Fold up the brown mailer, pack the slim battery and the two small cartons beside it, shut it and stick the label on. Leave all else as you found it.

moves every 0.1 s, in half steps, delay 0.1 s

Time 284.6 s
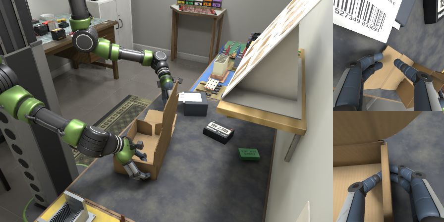C534 R487661394560578484476499403003t500488643i512509644m488508645e375584414 L510656490518589458528454416023t500521645i512480647m488480647e418584518

L505528518
hold
hold
L500506503
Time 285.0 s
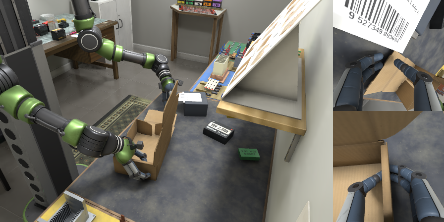C534 R487661394560578484476499403003t500488643i512509644m488508645e375584414 L510658492517588455531452418023t500521645i512480647m488480647e420584518

hold
hold
hold
L501506502
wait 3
L500516497
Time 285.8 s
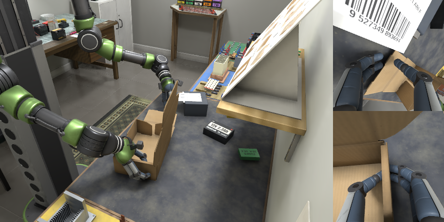C534 R487661394560578484476499403003t500488643i512509644m488508645e375584414 L510659492517588455531452418023t500521645i512480647m488480647e420584518

L501526492498500501500
L500526486
L499518481
L495508479
